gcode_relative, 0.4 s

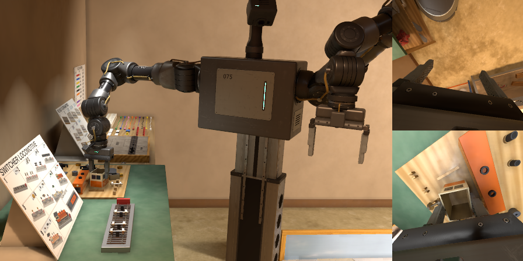R 221 -576 58, 0 0 -100, 30 -95 0, 53. L 439 367 349, 0 0 -100, 0 100 0, 110. Base. Camera 1477 490 605, -88 -44 -21, -45 89 4

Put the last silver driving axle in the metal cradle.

T1 G91 G1 X0.2 Y0.0 Z-6.3 A0.0 B0.0 C0.0 S42.2
